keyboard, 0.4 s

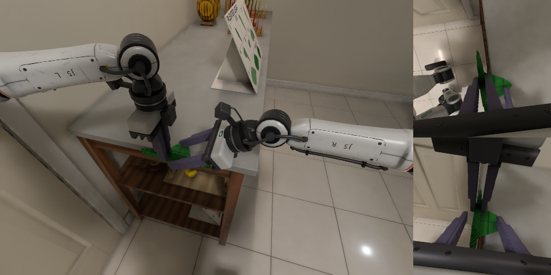R -74 388 316, -79 57 21, 26 0 97, 70. L -113 383 313, 0 100 0, 26 0 97, 15. Base. Head 10 46. Camera 406, 0 72 70, 100 0 0

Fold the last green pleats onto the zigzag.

R> a1 f10 L> a1 f7 s4 x15
